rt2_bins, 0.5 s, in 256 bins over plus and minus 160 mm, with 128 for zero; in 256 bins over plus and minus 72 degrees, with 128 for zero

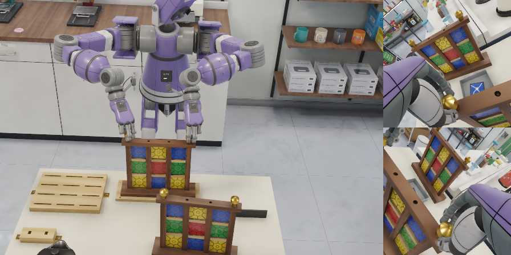R 559 -120 294, -1 0 -100, 90 44 0, 20, tips 14 30 124, 24 65 125, 6 65 125, -10 41 61. L 557 113 295, 0 0 -100, -98 -21 0, 20, tips 16 -29 124, 23 -65 125, 6 -64 124, -10 -40 61. Base. Camera 2001 85 1367, -81 2 -58, -1 100 5

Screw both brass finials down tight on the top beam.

0 128 128 128 128 127 41 240 128 128 128 128 128 128 128 128 128 128 129 125 128 128 128 128 128 41 241 128 128 128 128 128 128 128 128 128 128 127 126 128 128 128
